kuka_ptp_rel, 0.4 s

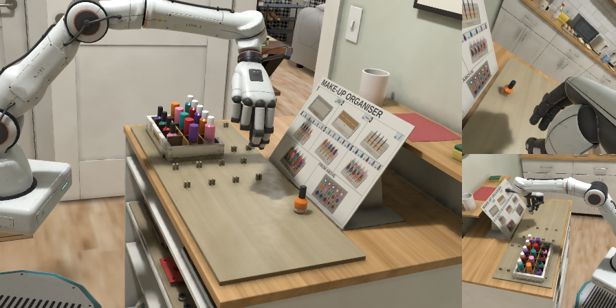R joints -17 33 63 -71 106 61, 720 63 155, -3 -2 -100, 25 -97 1, 23, tips 21 44 177, 33 88 178, 9 89 178, -14 57 94, -30 55 85. Torso joints 361. Camera 702 -1221 668, -3 92 -40, 99 7 8

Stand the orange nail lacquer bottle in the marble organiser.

PTP_REL {A1 7.15, A2 8.40, A3 -13.25, A4 4.76, A5 -7.55, A6 -11.69}
GRIP(23.1)
